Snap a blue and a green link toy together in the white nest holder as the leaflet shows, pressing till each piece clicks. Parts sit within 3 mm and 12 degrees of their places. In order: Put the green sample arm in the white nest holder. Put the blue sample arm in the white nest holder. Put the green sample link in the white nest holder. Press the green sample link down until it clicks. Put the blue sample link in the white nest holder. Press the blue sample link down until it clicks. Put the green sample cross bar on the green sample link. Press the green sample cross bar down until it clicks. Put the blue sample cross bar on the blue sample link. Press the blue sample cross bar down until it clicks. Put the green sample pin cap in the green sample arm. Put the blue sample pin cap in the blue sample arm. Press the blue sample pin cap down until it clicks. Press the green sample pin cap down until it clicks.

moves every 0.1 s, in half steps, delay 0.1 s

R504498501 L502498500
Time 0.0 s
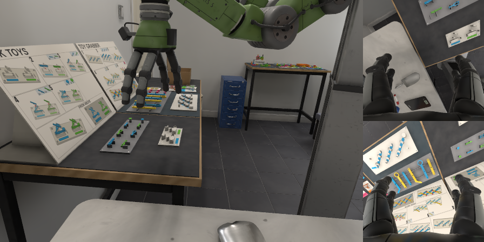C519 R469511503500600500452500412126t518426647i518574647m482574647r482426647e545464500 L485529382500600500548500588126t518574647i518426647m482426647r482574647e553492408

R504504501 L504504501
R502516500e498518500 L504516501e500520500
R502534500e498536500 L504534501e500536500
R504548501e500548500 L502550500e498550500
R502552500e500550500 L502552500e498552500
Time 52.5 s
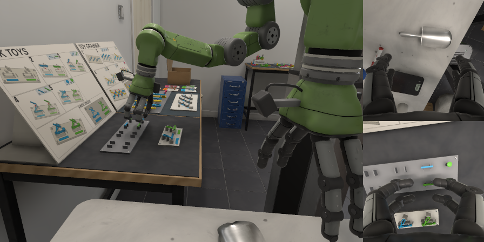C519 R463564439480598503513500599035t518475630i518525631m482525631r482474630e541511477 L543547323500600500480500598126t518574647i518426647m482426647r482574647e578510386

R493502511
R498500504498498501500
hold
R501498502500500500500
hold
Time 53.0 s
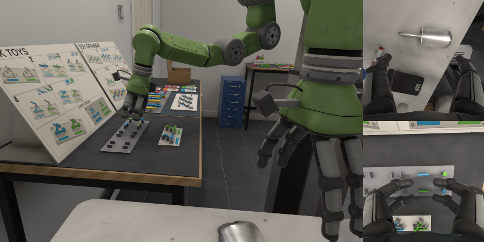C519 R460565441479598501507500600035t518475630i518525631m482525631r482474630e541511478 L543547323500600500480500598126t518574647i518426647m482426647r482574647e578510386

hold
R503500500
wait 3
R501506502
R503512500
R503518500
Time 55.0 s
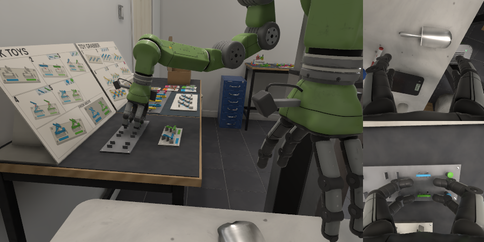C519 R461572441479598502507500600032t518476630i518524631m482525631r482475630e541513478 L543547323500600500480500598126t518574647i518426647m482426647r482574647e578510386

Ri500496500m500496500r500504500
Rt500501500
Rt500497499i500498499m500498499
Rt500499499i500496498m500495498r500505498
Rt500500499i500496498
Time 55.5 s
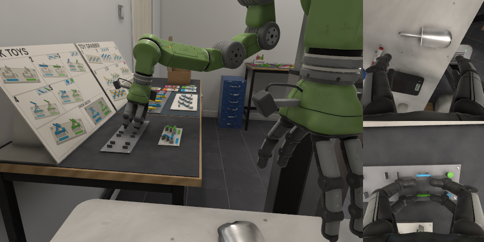C519 R461571441479598502507500600022t518481630i518518630m482520631r482480631e541513478 L543547323500600500480500598126t518574647i518426647m482426647r482574647e578510386

Rt500504499i500494498m500494498r500506498
Rt500505499m500494498r500505498
Rt500501502i500504502m500503502r500497502
Rm500505502
Ri500505502
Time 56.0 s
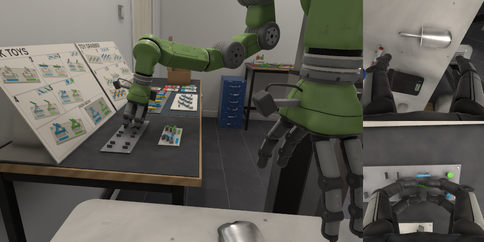C519 R461572441479598502507500600014t518483629i518513629m482513629r482487628e541513478 L543547323500600500481500598126t518574647i518426647m482426647r482574647e578510386

R501498502t500499500
R501494502
R501488502
R501480502
R506472501498504501500
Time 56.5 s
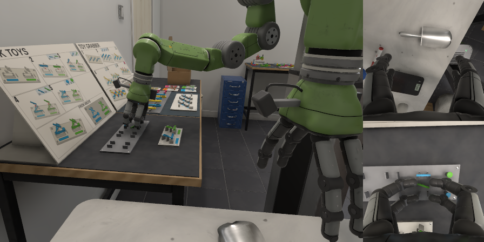C519 R461570441479598502507500600020t518482631i518518630m482518630r482482631e541513478 L543547323500600500480500598126t518574647i518426647m482426647r482574647e578510386

R526470500496516501500
R550474499491532505500
R579482497486550505500
R592486494484562505500
R589494494484560505500
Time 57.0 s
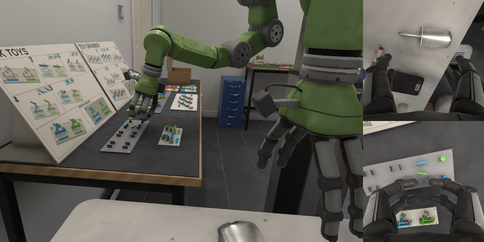C519 R470564440477597500527506596020t518482631i518518630m482518630r482482631e549513481 L543547323500600500481500598126t518574647i518426647m482426647r482574647e578510386

R575502495488550504500
R553510497491536502500
R534510499494524502500
R517512499
R507510499
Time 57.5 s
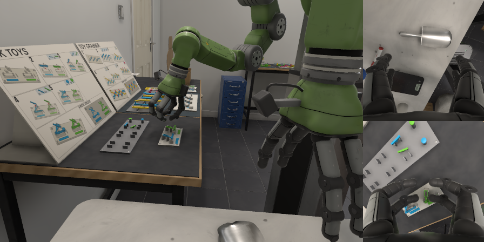C519 R486565439473596500562517577020t518482631i518518630m482518630r482482631e561516488 L543547323500600500480500598126t518574647i518426647m482426647r482574647e578510386

R503504500499500498500
R501502502
hold
hold
hold
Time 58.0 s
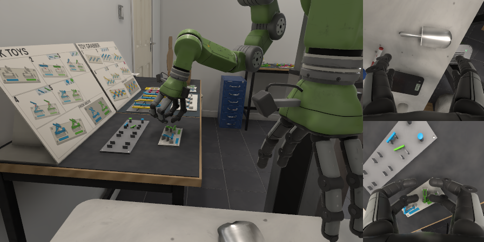C519 R487566439473596500563517576020t518482631i518518630m482518630r482482631e561517489 L543547323500600500481500598126t518574647i518426647m482426647r482574647e578510386

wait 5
R474494505503496498500t500495500i500505500m500505500r500495500
R441490508508494494500t500493500i500508500m500508500r500492500
R407490511511490491500
R392494511515488491500i500504500m500504500r500496500
R397498511514488492500
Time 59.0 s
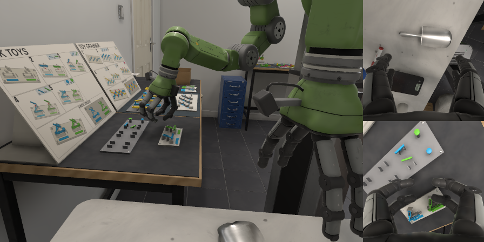C519 R476565440477597504560511579033t518476631i518524630m482524630r482476631e553515483 L543547323500600500480500598126t518574647i518426647m482426647r482574647e578510386

R415502511511490494500
R442506510508494497500
R465504507506496498500
R485502504
hold
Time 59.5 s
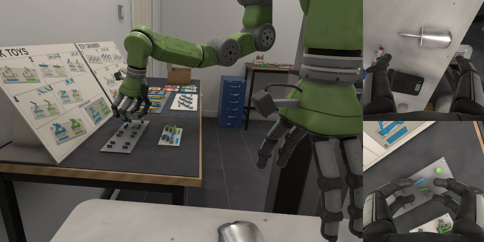C519 R457566443483598512554500584035t518475631i518526631m482526630r482474631e535511474 L542547323500600500481500598126t518574647i518426647m482426647r482574647e578510386

hold
hold
hold
hold
hold
R503498500496480505500t500503500i500499500m500499500r500502500
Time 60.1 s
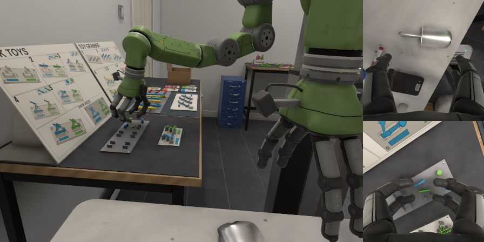C519 R456566443482598512554500584035t518475631i518526631m482526630r482474631e534511474 L543547323500600500480500598126t518574647i518426647m482426647r482574647e578510386

R504496499493460511500t500506499i500495499m500495499r500505498
R509496498489440516500t500502500i500499500m500499500r500501500
R510494497488428520500t500502499i500496499m500497499r500503499
R512496496486422521500t500498501i500500501m500500501r500500501
R510496497486422521500
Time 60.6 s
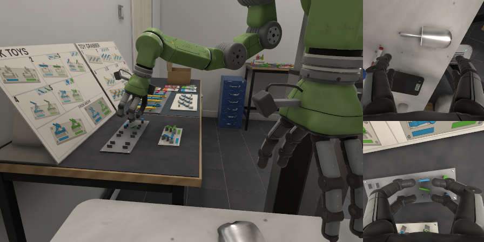C519 R457565441470595493511510599028t518479630i518522630m482523630r482478630e543514480 L543547323500600500480500598126t518574647i518426647m482426647r482574647e578510386

R510500497488432517500
R509500498489444516500
R507500499491460512500
R507500499495474506500
R506500501497486502500e502510503
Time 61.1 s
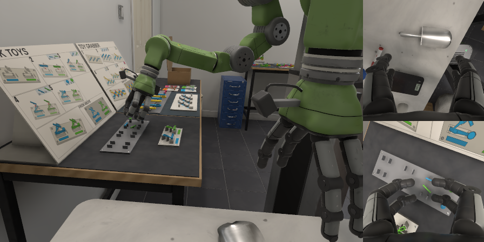C519 R459565440467589469460517590030t518477631i518523631m482523631r482477631e552517486 L543547323500600500480500598126t518574647i518426647m482426647r482574647e578510386

hold
hold
hold
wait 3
R501506502
R501512502e500510500
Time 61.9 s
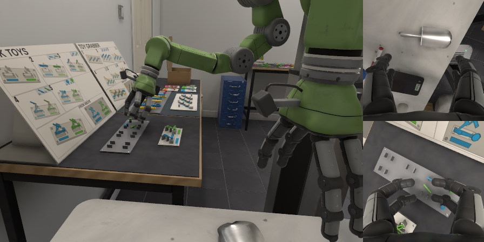C519 R460565440468588466457518588030t518477631i518523631m482523631r482477631e552519486 L543547323500600500481500598126t518574647i518426647m482426647r482574647e578510386

R501518502
R501518502
R501518502
R501518502
R500512500
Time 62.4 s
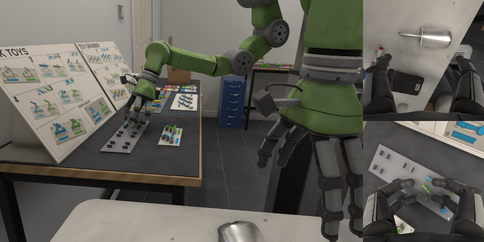C519 R459570440468589467457518588030t518477631i518523631m482523631r482477631e552521486 L543547323500600500480500598126t518574647i518426647m482426647r482574647e578510386

R502508499
R502504493
R502502486
R501502479
R500502477500502500500
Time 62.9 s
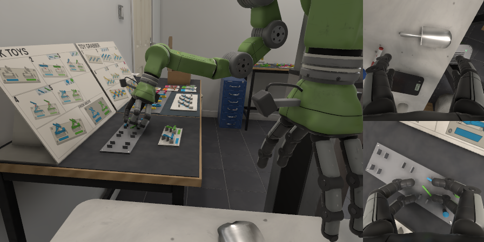C519 R459571438467588467457517588030t518477631i518523631m482523630r482477631e551523486 L543547323500600500481500598126t518574647i518426647m482426647r482574647e578510386

R501502479
R501500482
R501494489
R502484496m500501501
R500470500
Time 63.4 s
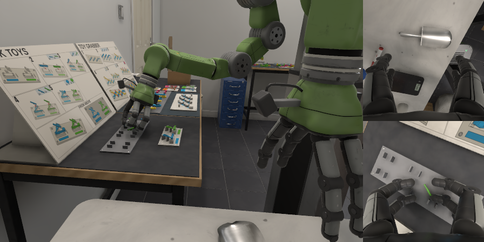C519 R459571433467589467458517589030t518477631i518523631m482523631r482477631e550523484 L543547323500600500481500598126t518574647i518426647m482426647r482574647e578510386

R501462502
R501472502
hold
hold
hold
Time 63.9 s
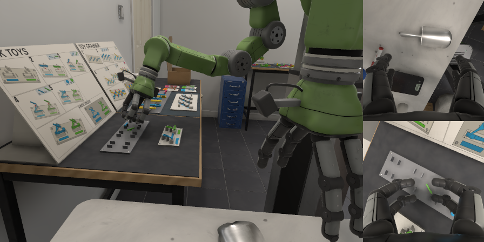C519 R459565433467588467457517589030t518477631i518523631m482523631r482477631e549521484 L543547323500600500480500598126t518574647i518426647m482426647r482574647e578510386

hold
R498496504504520495500t500499500i500502500m500501500r500498500
R495496506506542488500
R492496509508562481500
R490500510512574476500
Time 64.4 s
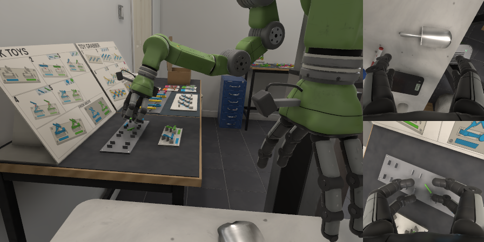C519 R458565434467590473471517594032t518476631i518524631m482524631r482476631e548520483 L543547323500600500481500598126t518574647i518426647m482426647r482574647e578510386

R489500511512582473500
R490502510512582473500
R493502511510572477500
R497502510509560483500
R499500508507542487500
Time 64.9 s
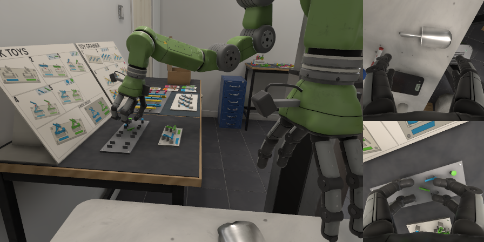C519 R456566437480598501539507592033t518476631i518525631m482524631r482475631e535515474 L542547323500600500481500598126t518574647i518426647m482426647r482574647e578510386

R501500504505526491500
R501500504502514496500
hold
hold
R501498502
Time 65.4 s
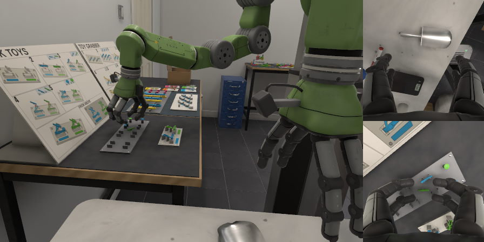C519 R456567438488599509560500580033t518476631i518525631m482524631r482475631e530513471 L543547323500600500481500598126t518574647i518426647m482426647r482574647e578510386

hold
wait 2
R502498503501518502500t500506500i500494500m500494500r500506500
R505496504504540502500t500511500i500488500m500489500r500512500
R505496504506560501500t500502498i500497498m500497498r500503498
R507496502507572502500t500498499i500498499m500498499r500501499
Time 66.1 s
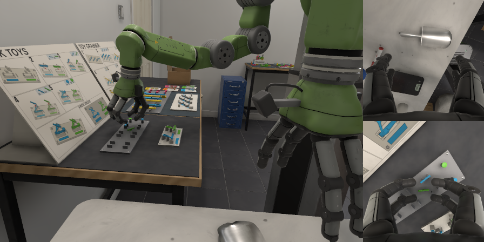C519 R456566439488599511569500572022t518482631i518520631m482519631r482480631e529513470 L543547323500600500480500598126t518574647i518426647m482426647r482574647e578510386

R507496502507578502500t500501500i500496500m500496500r500504500
R508498501510580503500t500502501i500496501m500496501r500504501
R508498501508580501500t500504500i500496500m500496500r500504500
R510498500507578502500t500500499i500499499m500499499
R509498498507568502500t500503498i500495497m500495497r500505497
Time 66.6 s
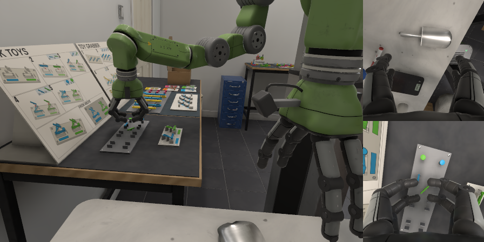C519 R458566439499597523599498512015t518483631i518515631m482514631r482485631e524511466 L543547323500600500481500598126t518574647i518426647m482426647r482574647e578510386

R506500498507554502500t500501500i500499500m500499500r500501500
R506500498504540502500i500499500m500499500r500501500
R506500501503526500500t500503499i500495498m500495498r500504498
R504498502500512500500t500501500i500500501m500500501r500500501
Rt500503499i500497499m500497499r500503499
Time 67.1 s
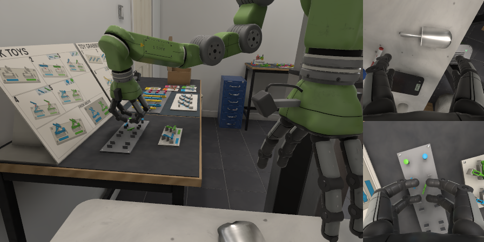C519 R460566438508596526595500468010t518486630i518511629m482511629r482489629e520509463 L543547323500600500481500598126t518574647i518426647m482426647r482574647e578510386

Rt500500501i500503502m500504502r500497502
R501500502500500500500t500500501m500503501
hold
hold
hold
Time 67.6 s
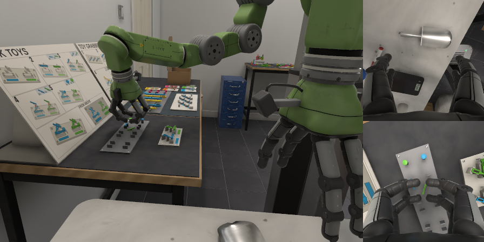C519 R460566438509596526594500466009t518487630i518512631m482513630r482487630e520509463 L543547323500600500480500598126t518574647i518426647m482426647r482574647e578510386

R501504502
R501510502
R501516502
R500518503
R500518503
R502516503
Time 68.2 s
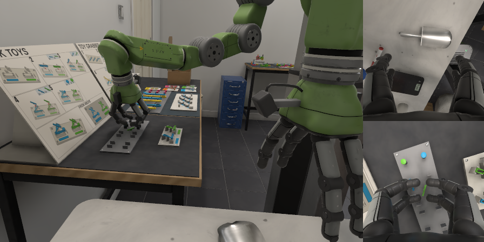C519 R460569438509596526594500466009t518487630i518513631m482513630r482487631e519511463 L543547323500600500480500598126t518574647i518426647m482426647r482574647e578510386

R502512503
R502508503
R501504502
hold
hold
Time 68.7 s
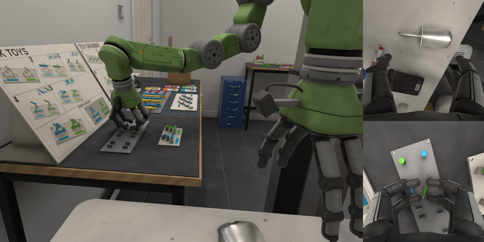C519 R460572438509596526594500466009t518487630i518513631m482513630r482487631e520512463 L543547323500600500481500598126t518574647i518426647m482426647r482574647e578510386

hold
Rt500505500i500495500m500495500r500505500
hold
Rt500505500i500495500r500505500
Rt500504500i500495500m500495500r500505500
Rt500503500i500496500m500496500r500505500
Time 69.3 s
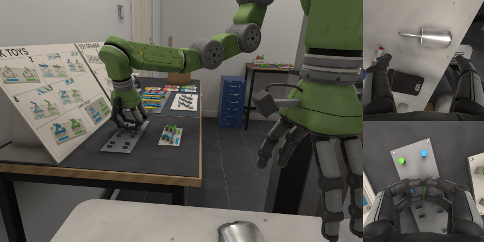C519 R460572438509596526594500466000t518492630i518508631m482508630r482492631e520512463 L543547323500600500481500598126t518574647i518426647m482426647r482574647e578510386

Rt500500499i500498499m500499500r500502499
Rt500500498i500497497m500497497r500503497
Rm500497497
Rt500501499m500497498
R501498502t500501500i500498499
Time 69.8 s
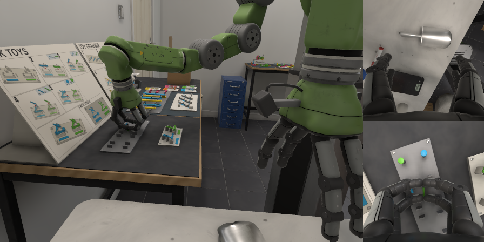C519 R460572438509596526594500466000t518492629i518506630m482508630r482493631e520512463 L543547323500600500480500598126t518574647i518426647m482426647r482574647e578510386

R501494502
R501490502
R501484502
R501478502
R502472503
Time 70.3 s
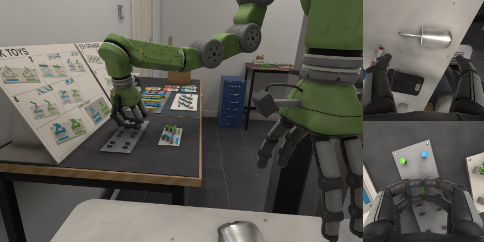C519 R460570438509596526594500466000t518492630i518506630m482508630r482493631e520512463 L543547323500600500481500598126t518574647i518426647m482426647r482574647e578510386

R502468503500498500500
R506474508500484500500
R513486513500466500500
R520494520502444499500
R524496522502430499500
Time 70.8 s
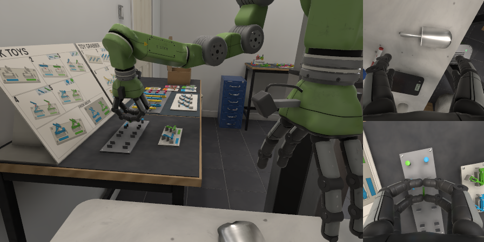C519 R461565440504596526598500482000t518492630i518506630m482508630r482493631e522510464 L543547323500600500481500598126t518574647i518426647m482426647r482574647e578510386

R527498522500424500500
R527500522500422500500
R527500522502422499500
R526502520502422499500
R526502518500422500500
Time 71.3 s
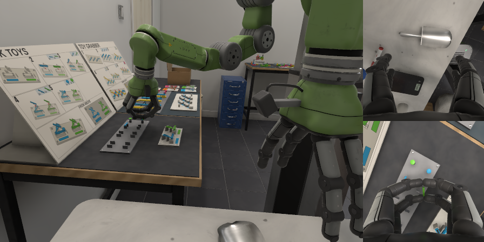C519 R467564445487596524587500548000t518492630i518506630m482508630r482493631e537514472 L543547323500600500480500598126t518574647i518426647m482426647r482574647e578510386

R528502516500424500500
R531504517500424500500
R531504517500422500500
R532506515500422500500
R532506515500422500500
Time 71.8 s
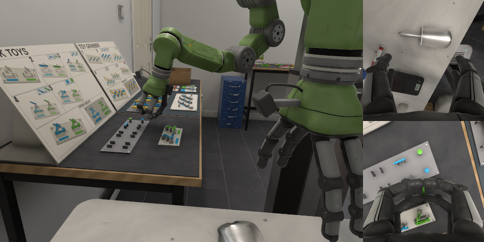C519 R474565448474596509536500593000t518492630i518506630m482508630r482493631e552517483 L543547323500600500480500598126t518574647i518426647m482426647r482574647e578510386

R534508514502424499500
R535506513500424500500
R533508513500432500500
R529508511500444500500
R521506507500460500500
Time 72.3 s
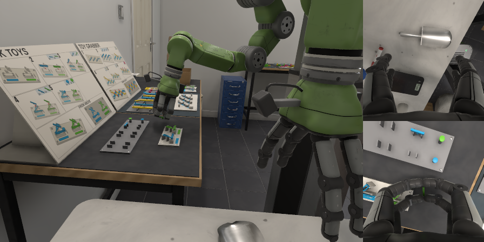C519 R482567451474596492472500596000t518492630i518506630m482508630r482493631e565517491 L543547323500600500480500598126t518574647i518426647m482426647r482574647e578510386

R515508506500472500500
R508514504500486500500
R504522502
R501522502
R501516502
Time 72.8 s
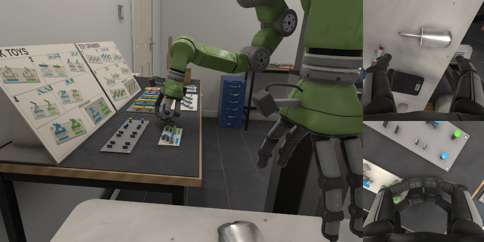C519 R485571451475596488456500590000t518492630i518506630m482508630r482493631e569518493 L543547323500600500480500598126t518574647i518426647m482426647r482574647e578510386

R501510502
R500506500
R500502500
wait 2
Ri500499499m500498499
Rt500498500i500502500m500501499r500499499
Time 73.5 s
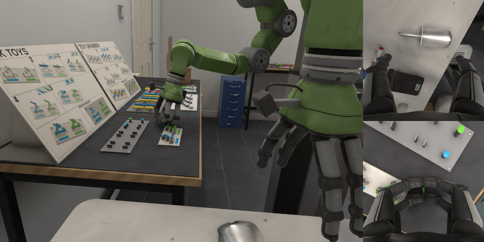C519 R485573451475596488456500590000t518492630i518506630m482508630r482493631e569519493 L543547323500600500481500598126t518574647i518426647m482426647r482574647e578510386

Rt500495501i500506501m500505500r500495500
Rt500494500i500508500m500506500r500493500
hold
Rt500498500
hold
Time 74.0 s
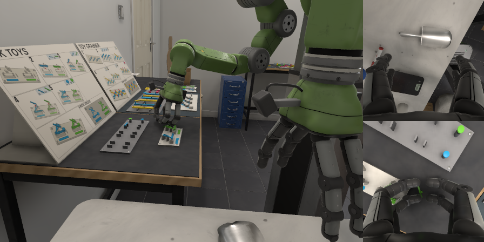C519 R485573451475596488457500590010t518487630i518513630m482513630r482487630e569519493 L543547323500600500481500598126t518574647i518426647m482426647r482574647e578510386

hold
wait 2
R501490502t500495500i500504500m500505500r500495500
R501478502t500489501i500510500m500511500r500490500
R501466502
R501464502500504500500
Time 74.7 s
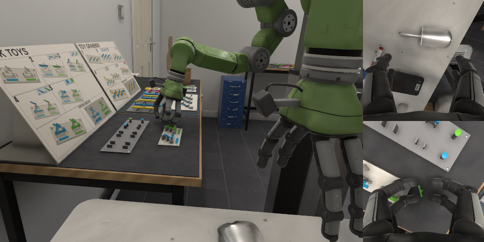C519 R485570451475596488456500590025t518479631i518520630m482520630r482480630e569518493 L543547323500600500481500598126t518574647i518426647m482426647r482574647e578510386

R498474504500522497500t500499499
R498488507499546496500t500500499
R496494508499572496500
R497498510499588496500
R499498511499596496500
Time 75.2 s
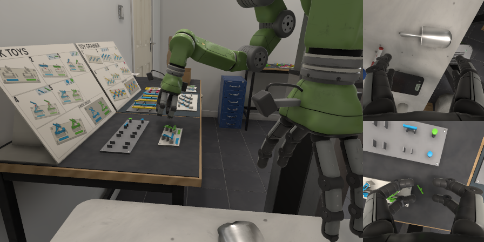C519 R484566453475597497493501600033t518476630i518524630m482525630r482476630e567517492 L543547323500600500480500598126t518574647i518426647m482426647r482574647e578510386

R499500511499598496500
R500500510499598496500
R503500510499596496500
R506500508499586496500
R506500505499570496500
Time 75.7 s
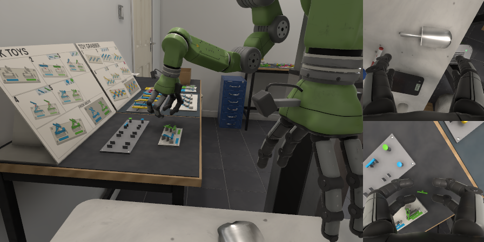C519 R484566456484598514571501571033t518476630i518524630m482525630r482476630e559518488 L543547323500600500481500598126t518574647i518426647m482426647r482574647e578510386

R505500504500548497500
R504500505500532500500
R502500503500516500500
hold
hold
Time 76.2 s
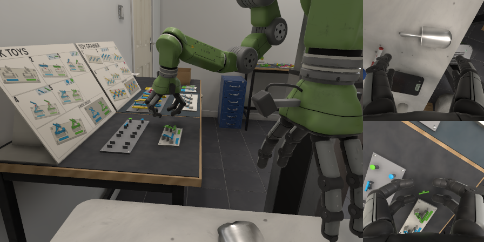C519 R485566457491598518590500543033t518476630i518524630m482525630r482476630e555518485 L543547323500600500481500598126t518574647i518426647m482426647r482574647e578510386

hold
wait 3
R507498502497520500500t500506500i500495500m500495500r500505500
R511496504496542501500t500511500i500489500m500489500r500511500
R515496503494564502500t500501499i500498499m500498499r500502499
R518496504491576502500t500502499i500496498m500495498r500505498
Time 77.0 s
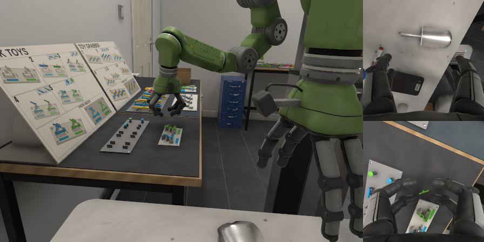C519 R486566457495598518597501526019t518483630i518518630m482518631r482482631e555518485 L543547323500600500481500598126t518574647i518426647m482426647r482574647e578510386

R520498502490582503500t500500501i500497500m500496500r500503500
R518500501491584502500t500502501m500496501
R519502498491584502500t500503500i500497501m500496501r500503501e504502505
R520502497491582502500t500500499i500500501m500499500r500500501e508500507
R518504496493572501500t500503498i500496498m500496498r500504498e511500507
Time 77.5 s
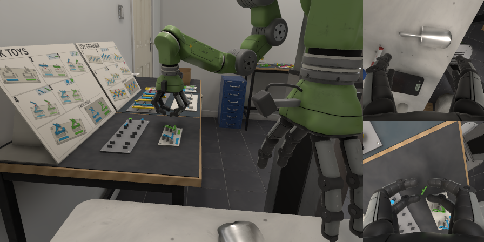C519 R491566457503599510589502454015t518484630i518515630m482514630r482486630e555520486 L543547323500600500481500598126t518574647i518426647m482426647r482574647e578510386

R513504497493560501500t500501500i500498500m500499500r500501500
R509502498496542501500i500498499m500498499r500502499
R507502499498526501500t500503499i500495498m500495498r500505498
R504502499498512501500t500500501i500500501m500500501r500500501
Rt500503499i500497499m500497499r500503499
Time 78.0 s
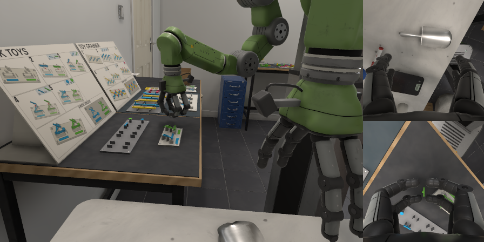C519 R494567456505600505563500422008t518487629i518511629m482510629r482490629e557522487 L543547323500600500481500598126t518574647i518426647m482426647r482574647e578510386

Rt500500501i500503502m500503502r500497502
R501498502500500500500
hold
hold
hold
R501514502
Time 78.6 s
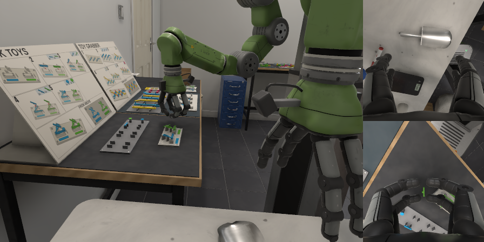C519 R494567455505600504562500422010t518487630i518513631m482512631r482487631e557522487 L543547323500600500481500598126t518574647i518426647m482426647r482574647e578510386

R500528500500502500500
R501530502
R501522502
R501518502
R501518502
